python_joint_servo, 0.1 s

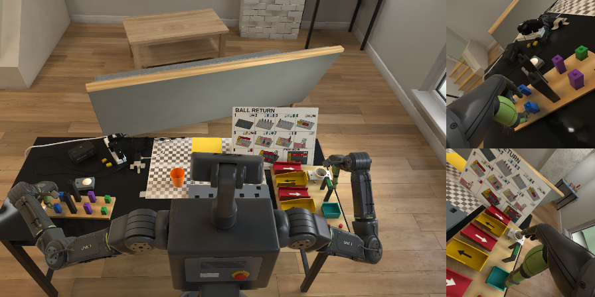R joints 1 56 29 112 61 -91 3, 403 -472 223, -2 0 -100, 100 1 -2, 96, tips 15 -12 123, 21 106 124, 4 106 125, -13 107 122, -28 104 102. L joints 2 56 31 62 70 -70 -46, 380 671 86, 1 1 -100, -100 5 -1, 19, tips 15 -23 124, 15 -71 125, 6 -43 75, -10 -40 66, -21 -39 59. Torso joints 384. Base. Camera -448 56 1247, 70 -6 -71, -4 -100 5
right.servo_j([0.021, 0.974, 0.507, 1.952, 1.063, -1.585, 0.049])
right.gripper.move(0.096)
right.move_thumb(0.015, -0.012, 0.123)
right.move_index(0.021, 0.106, 0.124)
right.move_middle(0.004, 0.106, 0.125)
right.move_ring(-0.013, 0.107, 0.122)
right.move_little(-0.028, 0.104, 0.102)
left.servo_j([0.029, 0.978, 0.544, 1.084, 1.225, -1.230, -0.804])
left.gripper.move(0.019)
left.move_thumb(0.015, -0.023, 0.124)
left.move_index(0.015, -0.071, 0.125)
left.move_middle(0.006, -0.043, 0.075)
left.move_ring(-0.010, -0.040, 0.066)
left.move_little(-0.021, -0.039, 0.059)
torso.move(0.384)
base.move(0.000, 0.000, 0.000)

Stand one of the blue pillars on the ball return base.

left.servo_j([0.024, 0.961, 0.544, 1.069, 1.223, -1.211, -0.826])
left.move_index(0.016, -0.071, 0.125)
